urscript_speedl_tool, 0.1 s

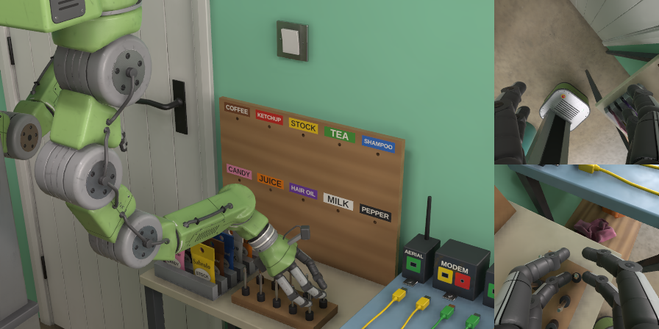R 114 925 1406, 63 77 -9, -14 0 -99, 15, tips 18 -16 147, 18 15 147, -18 15 146, -18 -15 146. L -398 745 1802, 0 100 0, 99 0 11, 126, tips 18 74 147, 18 -74 147, -18 -74 147, -18 74 147. Base. Camera 1011, -1 41 91, 100 3 0

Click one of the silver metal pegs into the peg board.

speedl(in_tool([-0.035, -0.001, 0.042, 0.00, 0.00, 0.00]), a=5) # right
rq_move(225) # right
set_thumb([0.000, 0.000, 0.000]) # right
set_index([0.000, 0.000, 0.000]) # right
set_middle([0.000, 0.000, 0.000]) # right
set_ring([0.000, 0.000, 0.000]) # right
speedl(in_tool([0.000, 0.000, 0.000, 0.00, 0.00, 0.00]), a=5) # left
rq_move(0) # left
set_thumb([0.000, 0.000, 0.000]) # left
set_index([0.000, 0.000, 0.000]) # left
set_middle([0.000, 0.000, 0.000]) # left
set_ring([0.000, 0.000, 0.000]) # left
set_base([0.000, 0.000, 0.00])
